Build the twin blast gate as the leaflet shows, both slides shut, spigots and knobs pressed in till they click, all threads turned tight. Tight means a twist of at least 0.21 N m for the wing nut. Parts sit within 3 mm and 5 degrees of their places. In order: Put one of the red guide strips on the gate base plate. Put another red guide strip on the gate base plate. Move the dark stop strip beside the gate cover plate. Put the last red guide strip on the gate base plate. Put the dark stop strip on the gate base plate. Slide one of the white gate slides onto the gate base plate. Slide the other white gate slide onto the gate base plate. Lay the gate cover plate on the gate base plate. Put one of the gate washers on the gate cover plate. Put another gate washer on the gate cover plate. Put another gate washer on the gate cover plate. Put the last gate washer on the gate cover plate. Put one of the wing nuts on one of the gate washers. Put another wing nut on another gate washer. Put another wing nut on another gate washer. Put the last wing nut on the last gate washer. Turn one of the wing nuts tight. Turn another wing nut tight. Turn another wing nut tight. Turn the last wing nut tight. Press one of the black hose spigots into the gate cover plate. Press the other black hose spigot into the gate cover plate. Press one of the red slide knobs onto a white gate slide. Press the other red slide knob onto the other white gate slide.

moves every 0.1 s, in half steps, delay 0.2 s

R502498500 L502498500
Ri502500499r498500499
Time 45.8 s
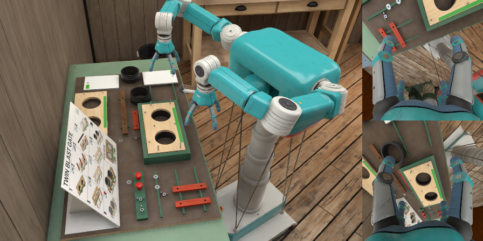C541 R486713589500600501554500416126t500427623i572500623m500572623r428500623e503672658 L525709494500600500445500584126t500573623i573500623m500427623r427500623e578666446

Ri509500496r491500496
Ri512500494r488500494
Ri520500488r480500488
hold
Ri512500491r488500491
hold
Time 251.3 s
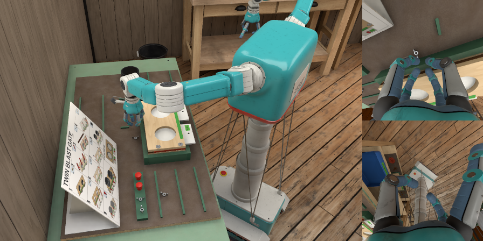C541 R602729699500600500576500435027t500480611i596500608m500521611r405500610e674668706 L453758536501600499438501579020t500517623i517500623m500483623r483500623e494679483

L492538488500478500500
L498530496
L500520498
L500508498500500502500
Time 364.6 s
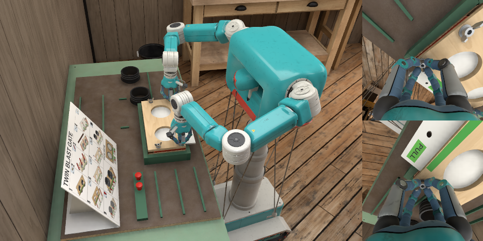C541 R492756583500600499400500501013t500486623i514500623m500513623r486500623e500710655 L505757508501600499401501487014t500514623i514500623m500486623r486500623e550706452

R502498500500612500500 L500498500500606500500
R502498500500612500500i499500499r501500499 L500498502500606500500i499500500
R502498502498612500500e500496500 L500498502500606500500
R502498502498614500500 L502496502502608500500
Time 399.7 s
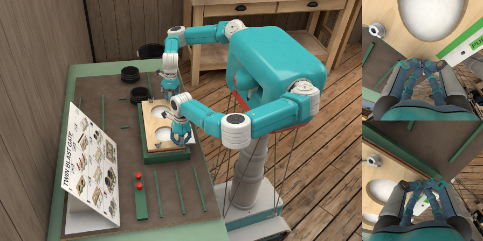C541 R492758584500600499600500496008t500490623i511500622m500511623r490500623e501714655 L505758508501600499485501599007t500510623i512500624m500489623r490500623e548688453

L502498500500506500500i478498486m501519488r518497489
L502498500500528500500i478497486m501519488r518497489
L502498500500552500500i478497487m501519489r518497490
L502498500500566500500i478497487m501520488r518497490
L502498502500566500500i478497487m501520488r518497490
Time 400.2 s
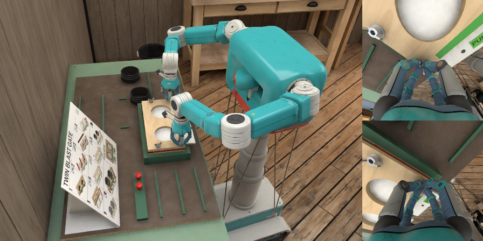C541 R492758584500600499600500496008t500490623i511500622m500511623r490500623e501714655 L505758508500600499493501600007t500510623i512500624m500490623r490500623e548688452

L502498500500486500500i478497487m501519488r518497489
Li478497487m501519488r519497489
Li479497486m501519488r518497489
Li479497486m501519488r517497489
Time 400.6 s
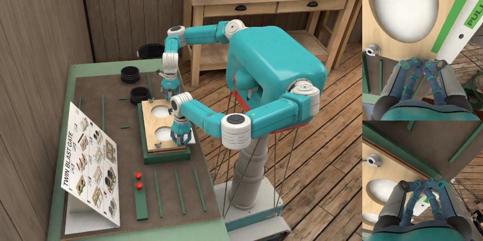C541 R492758584500600499600500496008t500490623i511500622m500511623r490500623e501714655 L505758507500600499516501599007t500510623i512500624m500490623r490500623e548688452

Li479497486m501519488r517497489
Rt500510494i488500493m500485491r513500492 Lt500489493i485498491m501514492r512498493
Rt500503498i496500498m500495498r504500498 Lt500497498i495499498m500504498r504499498
Rt500499500i501500500m500501500r499500500 Lt500501500i501500500m500499500r499500500
Rt500498500i502500500m500502500r498500500 Lt500502500i502500500m500498500r498500500
Rm500502500 Lt500502500i502500500m500498500r498500500
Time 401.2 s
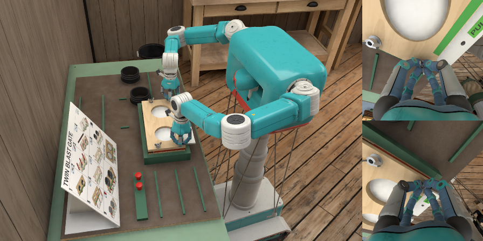C541 R492758584500600499600500496010t500489624i512500623m500512624r489500623e501714655 L505758507500600499509501600010t500511623i513500624m500488623r489500623e548688452

hold
R502496500500498500500 L502496500500498500500i501500500
R502496500500488500500 L502494500500488500500r499500500
R500490500500480500500 L500490500500480500500
R500474502500486500500 L500476502500486500500
R502466502 L502466502
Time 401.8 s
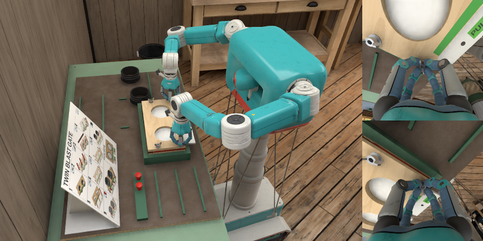C541 R492758583500600499600500500014t500487624i513500623m500514624r487500623e501714655 L505758507500600499506501600013t500513623i515500624m500487623r487500623e548688452

R502476500i498500500 L502474500
R502490500t500499500i499500500 L502488500
Rr499500500 Li499500499
Ri501500500m500499499
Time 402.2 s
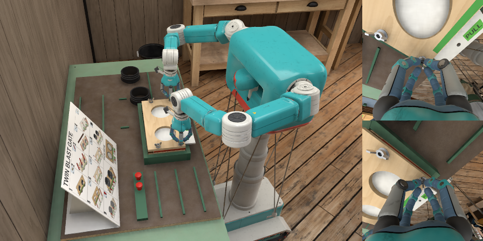C541 R492753584500600499600500506014t500487623i513500623m500514624r487500623e500711655 L505753508500600499500501600013t500513623i515500624m500487623r487500623e548686452

R500496500500496500500 L500496500500496502500
R496486500500482500500 L496486500500482502500
R492478500500466502500 L492478500500466500500
R486480500500448502500 L486480500500448500500
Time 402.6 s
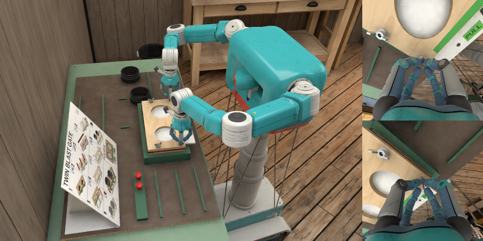C541 R492753583501600499600500509014t500486623i513500623m500513623r487500623e500711654 L505753507500600499497501600013t500513623i514500623m500487623r487500623e548686452

R482484498500434500500 L482484498502432500500
R478488496500422500500 L476486496502420500500
R476490496500414500500 L476490496500414500500
R474490498500410500500 L476492498500410500500
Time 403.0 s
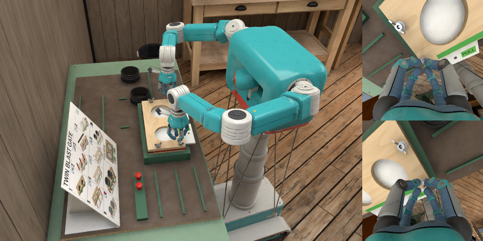C541 R489749583500600499588500548014t500486623i513500623m500513623r487500623e499708654 L501749507500600500456500590013t500513623i514500623m500487623r487500623e548684453

R476492498500410500500 L476494498500410500500
R476494496500412502500 L476496498500410500500
R476496496500412502500 L476496496500412500500
R476496498500410500500 L476496498500412502500
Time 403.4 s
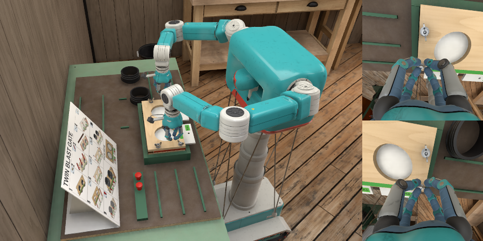C541 R483748582500600500540500592014t500486623i513500623m500513623r487500623e497704652 L496748506500600500410500544013t500513623i514500623m500487623r487500623e546684456

R476498498500410500500 L474496498500410500500e492494518
R476498496500410500500 L474498498500410500500e492496518
R476498496500410500500 L474498498500410500500e492500518
R476500498500414502500 L478502496500414500500e492500518
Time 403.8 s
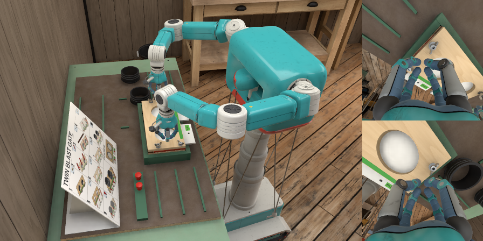C541 R477748581500600500476500597014t500486623i513500623m500513623r487500623e496702651 L490748505500600500402500479013t500513623i514500623m500487623r487500623e545683459

R480504498500422500500 L480504496500420500500
R482502498500432500500 L482502498500430500500
R484500498500440500500 L484500498500440500500
R488504498500452500500 L488504500500452500500
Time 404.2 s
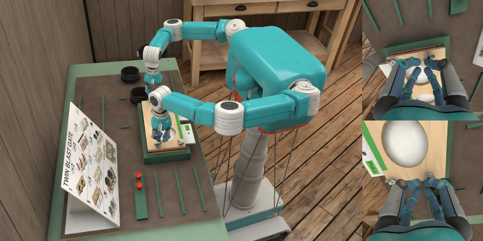C541 R472749581500600500425500566014t500486623i513500623m500513623r487500623e495701649 L485749505500600500433500426013t500513623i514500623m500487623r487500623e543683463

R492506500500462500500 L490508500500464500500
R496510500500476502500 L494510500500478500500
R498510500500488502500 L498510500500488500500
hold
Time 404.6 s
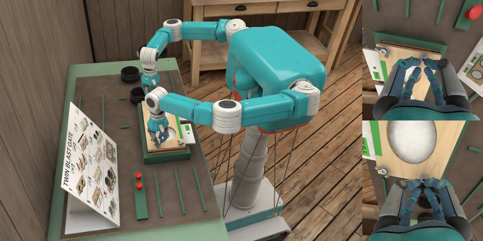C541 R469750580500600500407500538014t500486623i513500623m500513623r487500623e495701647 L482751504501600500460501408013t500513623i514500623m500487623r487500623e542684465

L502500500
L502498500500500500500
hold
R502502500 L502500502500502500500
R502518500500506500500 L502516500500506500500
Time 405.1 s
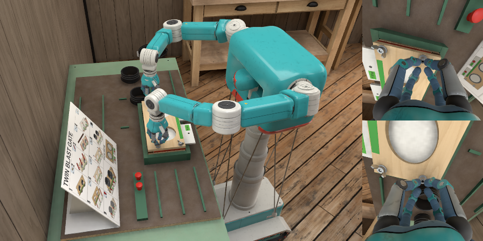C541 R469751580499600500406499535014t500486623i513500623m500513623r487500623e495702647 L481752504501600500463501407013t500513623i514500623m500487623r487500623e541685466

R502530500500518498500 L502526498500518500500
R502520500500550498500 L502520498500552500500
R502504500500578500500 L502504500500584500500
R502498502500592502500 L504498502500600500500
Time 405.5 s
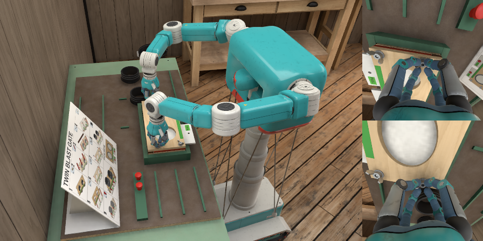C541 R469756580500600500410500544014t500486623i513500623m500513623r487500623e495704647 L481756504501600500453501412013t500513623i514500623m500487623r487500623e541687466

R502498502500594502500 L502496502500602500500
R502498500500592500500 L502498502502602500500
R502498502500592500500i499500500 L502498502502602500500
R502498502500594500500i499500501e504518498 L502496500500602502500
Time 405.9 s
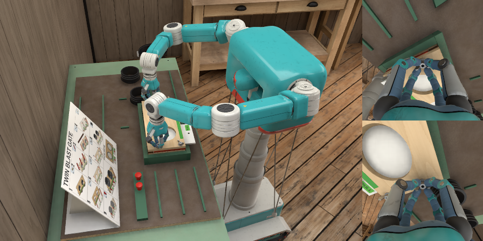C541 R469756580500600500457500590014t500486623i514500623m500513623r486500623e496706647 L482757504502600500406501465015t500514623i514500623m500486623r487500623e541689467

R502498502500594502500 L502496502500602502500
R502498502500594502500 L502498502502604500500
R502498500500594500500 L502498502502602500500m500501499
R502498500500594500500 L502498502500602500500t500499499
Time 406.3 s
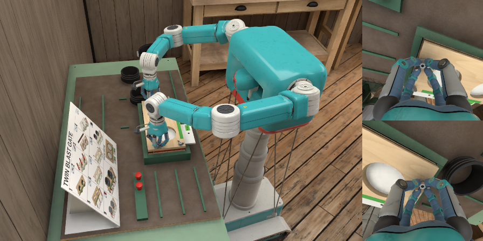C541 R469756580500600500524500597014t500486623i514500624m500513623r486500623e496708646 L482757504501600500408501538015t500514623i514500623m500486623r487500623e541689466

R502498502500594500500i499500499r501500500 L502498500500602502500
R502498502500592500500 L502496500502602500500m500502500
R502498500500592500500 L502496500502602500500
R502498500500594500500r502500500 L502496502502602500500
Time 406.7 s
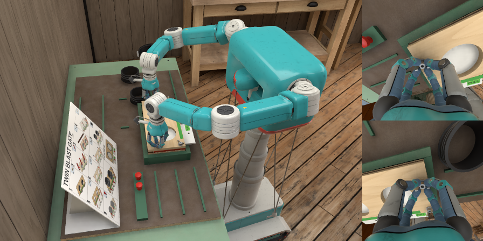C541 R469756580500600500581500559014t500486623i513500624m500513623r486500623e497711646 L482757504501600500459501591014t500513623i514500623m500486623r487500623e541690466

R502496500500594500500 L502496502500602502500t500499500
R502496500500594502500 L502498500500604502500m500502499
R502498502500592502500e500496504 L502498500502602500500
R502498502500592500500 L502498500502602500500
